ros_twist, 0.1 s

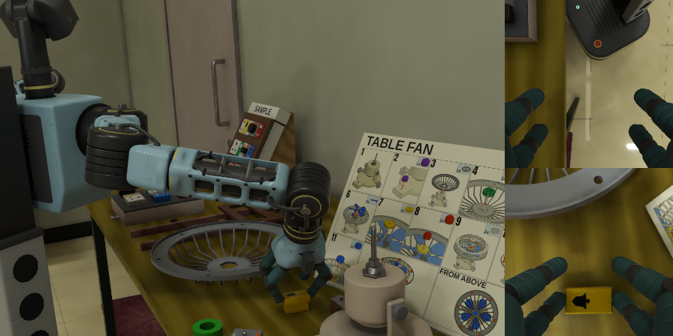R 67 -626 44, 30 36 -88, 77 -64 0, 37, tips 19 -26 131, 19 27 131, -19 29 131, -19 -29 131. L 293 284 151, -13 -22 -97, -87 50 0, 78, tips 19 47 131, 19 -47 131, -19 -47 131, -19 47 131. Base. Camera -727 -1148 481, 78 58 -23, 59 -81 -6

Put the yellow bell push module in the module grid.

right_twist: {linear: {x: 0.014, y: 0.029, z: 0.133}, angular: {x: 0.00, y: 0.00, z: 0.17}}
right_gripper: {position: 0.004}
right_thumb: {thumb_x: 0.000, thumb_y: 0.058, thumb_z: -0.019}
right_index: {index_x: 0.000, index_y: -0.102, index_z: -0.040}
right_middle: {middle_x: 0.000, middle_y: -0.094, middle_z: -0.048}
right_ring: {ring_x: 0.000, ring_y: 0.093, ring_z: -0.048}
left_twist: {linear: {x: 0.000, y: 0.000, z: 0.000}, angular: {x: 0.00, y: 0.00, z: 0.00}}
left_gripper: {position: 0.078}
left_thumb: {thumb_x: 0.000, thumb_y: 0.000, thumb_z: 0.000}
left_index: {index_x: 0.000, index_y: 0.000, index_z: 0.000}
left_middle: {middle_x: 0.000, middle_y: 0.000, middle_z: 0.000}
left_ring: {ring_x: 0.000, ring_y: 0.000, ring_z: 0.000}
cmd_vel: {linear: {x: 0.000, y: 0.000}, angular: {z: 0.00}}
